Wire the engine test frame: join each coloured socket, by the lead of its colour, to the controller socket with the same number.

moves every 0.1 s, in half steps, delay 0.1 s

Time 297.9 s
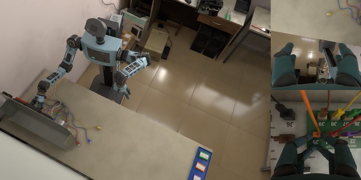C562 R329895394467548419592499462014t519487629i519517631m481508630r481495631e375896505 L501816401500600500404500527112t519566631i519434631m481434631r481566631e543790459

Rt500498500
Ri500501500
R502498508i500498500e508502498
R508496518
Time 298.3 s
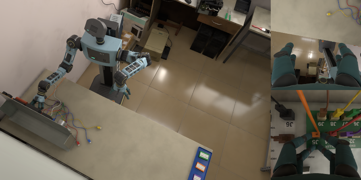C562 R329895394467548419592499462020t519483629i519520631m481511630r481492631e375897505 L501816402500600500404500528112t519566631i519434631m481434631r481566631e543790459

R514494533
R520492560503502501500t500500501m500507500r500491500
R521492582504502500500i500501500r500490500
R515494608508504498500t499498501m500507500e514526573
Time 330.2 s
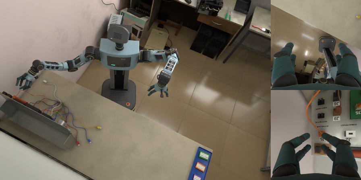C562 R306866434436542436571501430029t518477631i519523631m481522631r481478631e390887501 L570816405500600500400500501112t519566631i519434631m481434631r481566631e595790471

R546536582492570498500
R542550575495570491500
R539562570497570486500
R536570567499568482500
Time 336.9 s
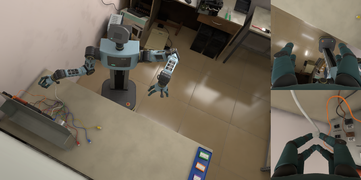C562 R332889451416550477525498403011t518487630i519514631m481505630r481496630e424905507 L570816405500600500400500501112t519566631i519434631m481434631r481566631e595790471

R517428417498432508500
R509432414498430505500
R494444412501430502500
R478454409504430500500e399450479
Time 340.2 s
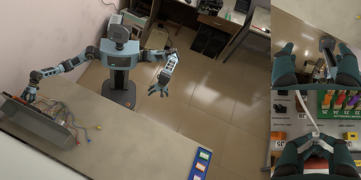C562 R322867400466553422592501460011t518486630i519514631m481505630r481496630e383878493 L570816405500600500400500502112t519566631i519434631m481434631r481566631e595790471

Rt500533478i501452455m500458457r500543455
Rt500536475i500450449m500456451r500544449
R498500497t500535475
hold
hold
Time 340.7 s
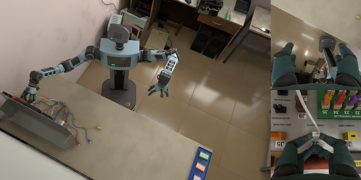C562 R322867400466553422592501460010t519487630i519514631m481505630r481496630e383877493 L570816405500600500400500501112t519566631i519434631m481434631r481566631e595790471

R495502491497498502500
R492504486
R489504481495496503500
R487506477
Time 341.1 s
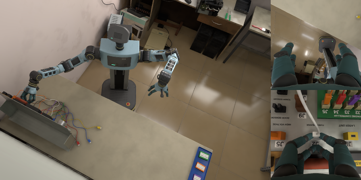C562 R322867399466552422592501461010t519487629i519514631m481505630r481496630e383877492 L570816405500600500400500502112t519566631i519434631m481434631r481566631e595790470

R487508477
Rt500535475i500450450
hold
hold
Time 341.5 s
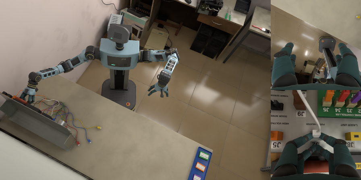C562 R321868397467551421593501462010t519488629i519514631m481505630r481496630e382876491 L570816405500600500400500501112t519566631i519434631m481434631r481566631e595790471

hold
hold
hold
R504502502
R507500512500502500500
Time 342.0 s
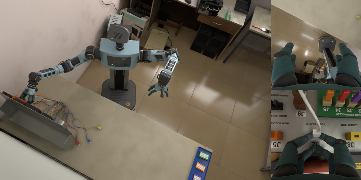C562 R321868397467551421592501462010t520488629i519514631m481505630r481496630e382876491 L570816405500600500400500501112t519566631i519434631m481434631r481566631e595790471

R512498521
R516496528502502499500
R518500531
R516504528t499531480i500453459m500459460r500542458
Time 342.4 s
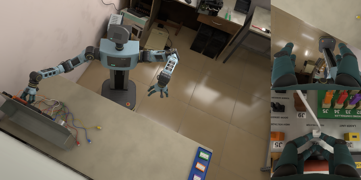C562 R322868399466551421592501461010t519488629i519514631m481505630r481496630e383878493 L570816404500600500400500501112t519566631i519434631m481434631r481566631e595790471

R511514524501500497500t499527485i500457468m500463469r500537467
R508518518t499522489i500463476m500469477r500532476
R505514513t500517493i500470483m500475484r500525483
hold
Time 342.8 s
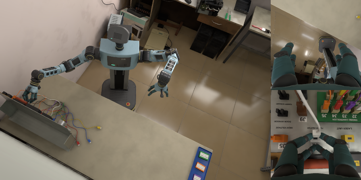C562 R324870403466552421592500461011t518487629i519514631m481505630r481496630e385881496 L570816405500600500400500501112t519566631i519434631m481434631r481566631e595790471

R503500505
hold
hold
hold
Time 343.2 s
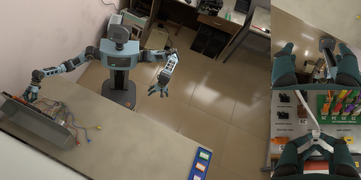C562 R324871404466552421592500461012t518487630i519514631m481505630r481496630e386882496 L570816405500600500400500501112t519566631i519434631m481434631r481566631e595790471

R511498519
R522498538
R531498558
R538500571498504501500t500520490i500467480m500472481r500529480
R542510582495518503500t500524487i500462475m500468475r500533474e560556542
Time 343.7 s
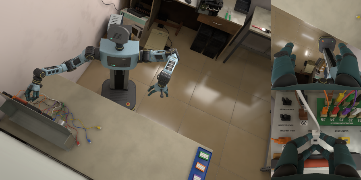C562 R326871409466552421592500461012t518487630i519514631m481505630r481496630e388884500 L570816405500600500400500501112t519566631i519434631m481434631r481566631e595790471

R546524589491534505500t500528484i500458469m500464470r500537468
R541542589493550504500t500530481i500455463m500460464r500540462
R537556582494560501500t500533477i500452456m500458457r500543455
R528566574498566497500t500535474i500450450m500456451r500545449
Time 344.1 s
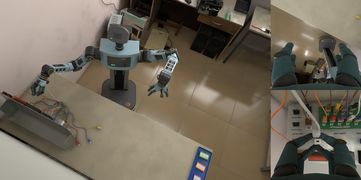C562 R333874423453548426585500447011t518487629i519514631m481505630r481496630e400895508 L570816405500600500400500501112t519566631i519434631m481434631r481566631e595790471

R524576567502568495500e602546497
R521580562504568491500
R521584562506568490500t500534475
R521584562506568490500
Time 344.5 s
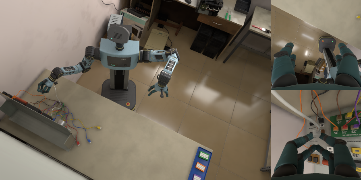C562 R336886435430550448559498419010t518488629i519514631m481505629r481496630e417903510 L570816405500600500400500501112t519566631i519434631m481434631r481566631e595790471

R521584562506570490500
R519580558505568493500
R519578554505564493500
R516564544502552496500
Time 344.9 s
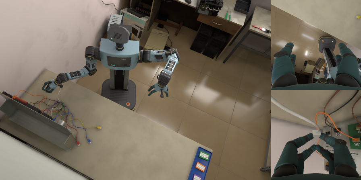C562 R339901446419555480523499403010t518488629i519514631m481505629r481496630e431906505 L570816405500600500400500501112t519566631i519434631m481434631r481566631e595790471

R513548534501540497500
R507528521
Rt501533478i500451453m500457455r500543453
R502504503502504499500t501528483i499454462m500461464r500540462
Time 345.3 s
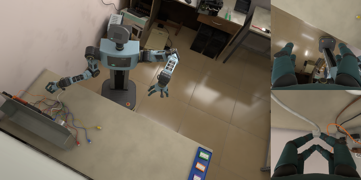C562 R341910453418557501498499400010t518488629i519514631m481505629r481496630e437907502 L570816405500600500400500501112t519566631i519434631m481434631r481566631e595790471

Rt501524487i499459471m500466473r500535471
Rt500519492i499466479m500472481r500529480
Rt500516493i499469482m500475484r500526483
R499506503i499469483
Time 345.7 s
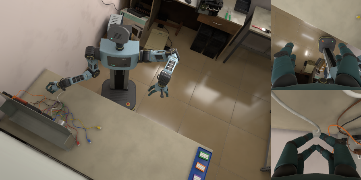C562 R341910453418557503496500400011t519487629i519514631m481505630r481496630e437907501 L570816405500600500400500501112t519566631i519434631m481434631r481566631e595790471

R499522503499500498500
R499542503
R499556503
R499562503
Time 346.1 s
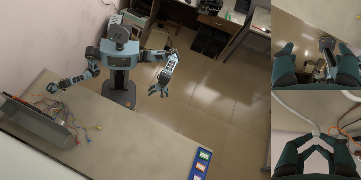C562 R341913453418557503496500400012t519487630i519514631m481505630r481496630e438907502 L570816405500600500400500501112t519566631i519434631m481434631r481566631e595790471

R499554503
R501540502t500511496i499480491m500484491r500517491
R501522502t500502500i500497499m500497499r500503499
Rt500498500i500502500m500502500r500498500
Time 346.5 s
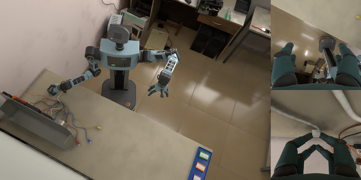C562 R341923453418557503496500400012t519487630i519515631m481506630r481495630e440907504 L570816405500600500400500501112t519566631i519434631m481434631r481566631e595790471

Rt500497500i500504500m500503500r500496500
Rt500492500i500507500m500511500r500489500
Rt500490500i500508499m500513500r500485500
Rt500493500i500504499m500512500
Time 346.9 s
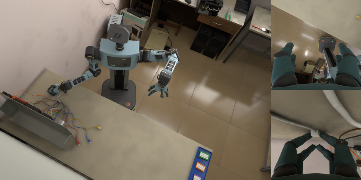C562 R341924453418558503496500400021t519482630i519519632m481510630r481490631e440907504 L570816405500600500400500501112t519566631i519434631m481434631r481566631e595790471

Rt500500501m500507501
Ri500499500
Rt500502500
Rm500501500r500499500
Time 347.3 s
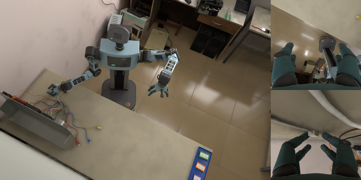C562 R341924453418558503496500400030t519477631i519523631m481522631r481478631e440907504 L570816405500600500400500501112t519566631i519434631m481434631r481566631e595790471

hold
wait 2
R501492502
R505474502
R510452501498500497500
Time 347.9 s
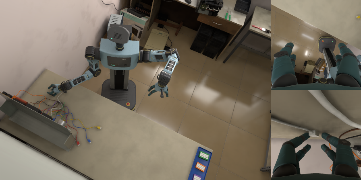C562 R341924453418558503496500400029t519478631i519523631m481522631r481478631e440907504 L570816405500600500400500501112t519566631i519434631m481434631r481566631e595790471

R516426500500500491500
R519414501499500487500
R519418501500500484500
R514438501499500487500
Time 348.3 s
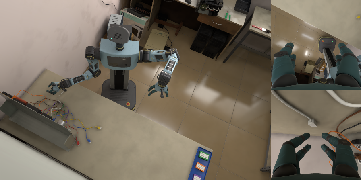C562 R343914453421561503496500400029t519478631i519522631m481523631r481478631e439907501 L570816405500600500400500501112t519566631i519434631m481434631r481566631e595790471

R507464501500500491500
R503484501
hold
hold
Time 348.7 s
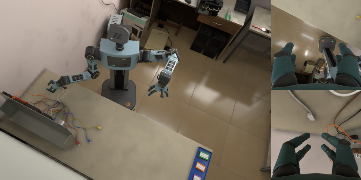C562 R345906453425566502497500400029t519478631i519522631m481523631r481477631e436906497 L570816405500600500400500501112t519566631i519434631m481434631r481566631e595790471

hold
hold
hold
R499500503
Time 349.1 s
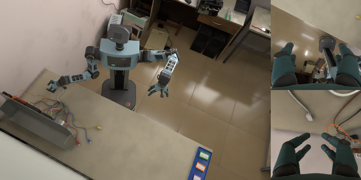C562 R345906453425566503496500400029t519478631i519522631m481523631r481477631e436906497 L570816405500600500400500501112t519566631i519434631m481434631r481566631e595790471

hold
hold
R495508512500492504500
R490518524500484509500
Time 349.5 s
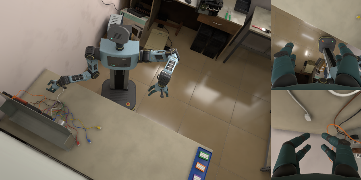C562 R345906453425566503496500400029t519478631i519522631m481523631r481478631e436906497 L570816405500600500400500501112t519566631i519434631m481434631r481566631e595790471

R485538538499474514500
R483558544498468517500
R483574535499476514500
R486578520t500504500i500495500m500495500r500505500
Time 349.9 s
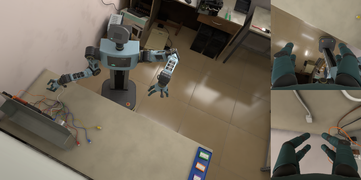C562 R343911458421560493509500400029t519478631i519522631m481523631r481477631e439906509 L570816405500600500400500501112t519566631i519434631m481434631r481566631e595790471

R486568508499494503500
R489554501t500504500i500495500m500495500r500505500
R491532500t500504500i500495500m500495500r500505500
R496524500499500498500i500495500m500495500r500505500
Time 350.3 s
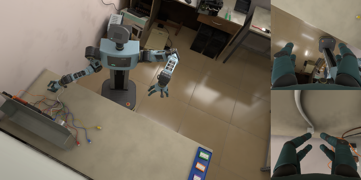C562 R340922460419557488515500401020t518482630i519518631m481518631r481482631e442905515 L570816405500600500400500501112t519566631i519434631m481434631r481566631e595790471

Rt502503501i500495500m500495500r500505500
Rt502503501i500495500m500495500r500505500
Ri500495500m500495500r500505500
R494518497t502503501i500495500m500495500r500505500
